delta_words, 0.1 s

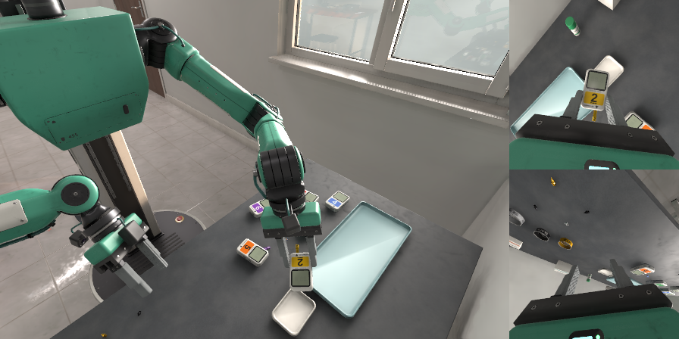R -211 484 267, 56 76 -33, 10 34 94, 60. L 85 486 301, 21 92 -33, -95 27 13, 44. Camera 589, -1 63 78, 100 2 0

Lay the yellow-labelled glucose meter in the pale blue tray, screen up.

R right 0 L right 44 down 6 away 8 tipnear 5 ccw 19 tipleft 3 close 14
